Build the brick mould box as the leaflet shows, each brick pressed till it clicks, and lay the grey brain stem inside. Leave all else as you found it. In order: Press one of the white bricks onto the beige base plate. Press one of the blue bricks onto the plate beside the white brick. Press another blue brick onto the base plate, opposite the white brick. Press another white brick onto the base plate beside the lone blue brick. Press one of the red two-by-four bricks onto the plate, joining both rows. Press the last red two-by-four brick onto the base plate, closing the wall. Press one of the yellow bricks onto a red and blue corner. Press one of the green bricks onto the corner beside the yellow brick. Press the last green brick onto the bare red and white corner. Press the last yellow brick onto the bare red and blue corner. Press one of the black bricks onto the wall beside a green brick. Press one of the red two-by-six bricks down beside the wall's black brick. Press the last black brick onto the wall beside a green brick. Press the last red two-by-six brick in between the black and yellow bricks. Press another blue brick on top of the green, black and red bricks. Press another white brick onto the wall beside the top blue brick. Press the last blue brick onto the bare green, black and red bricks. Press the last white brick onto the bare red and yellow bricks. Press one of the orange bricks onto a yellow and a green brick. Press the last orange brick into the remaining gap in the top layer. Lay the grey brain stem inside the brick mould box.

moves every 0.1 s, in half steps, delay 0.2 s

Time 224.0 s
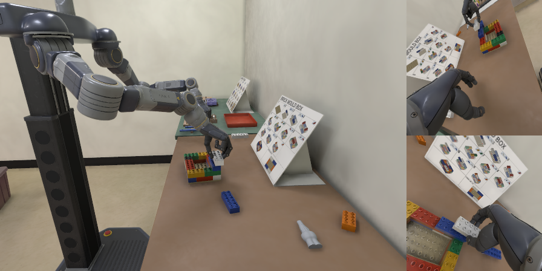C519 R509592460500600500599500512027t516526624i523568625m506568625r490543556l478542551e439524393 L492592564500600499455501589058t515490625i524417626m507417625r490460566l479461559e407547597

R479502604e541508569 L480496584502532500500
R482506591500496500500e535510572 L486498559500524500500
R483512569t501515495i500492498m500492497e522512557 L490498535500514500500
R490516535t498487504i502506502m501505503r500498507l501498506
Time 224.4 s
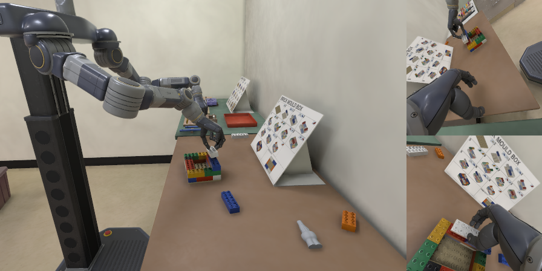C519 R504593485500600500599500515002t517542620i522558623m506560622r490543556l478542551e447527408 L488592583500600499478501598058t515490625i524417626m507417625r490460566l479461559e410541601

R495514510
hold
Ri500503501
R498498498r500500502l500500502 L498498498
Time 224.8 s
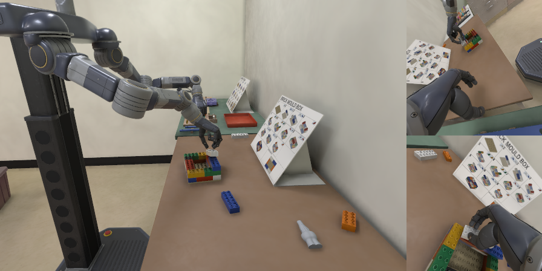C519 R504596488500600500599500515020t515530624i524564625m507565625r490541562l479540556e448529412 L488592584500600500479500598058t515490625i524417626m507417625r490460566l479461559e411540601

R498496500t500491500i500509500m500509500r500500502
R498490498t500483500i500517500m500517500r500500502
R500480494496500500500t500483500i500516500m500516500r500500502l500500502
R501470490490498501500 L498498498
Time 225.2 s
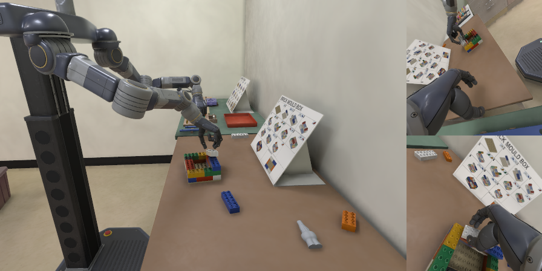C519 R504594488500600499599500515045t515518624i524577625m507577625r490541565l478540558e449529412 L488592584500600500479500598058t515490625i524417626m507417625r490460566l479461559e411540601

R501474486480496501500r500499501
R505486480470496502500
R504498478468494502500
R505502480472494502500e516476525
